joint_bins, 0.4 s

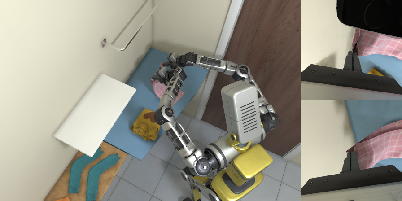R joints 101 15 -94 60 85 -45 -65, 689 -2 223, 65 41 -64, -59 -26 -77, 2. L joints 114 9 -115 72 68 -78 1, 644 102 214, 68 36 -64, -59 -26 -77, 2. Torso joints 326. Base. Camera -145 624 1554, 43 -27 -86, -53 -85 0

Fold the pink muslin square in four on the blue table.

141 133 129 136 135 118 129 0 139 128 135 130 136 118 121 0 128 128 128 128
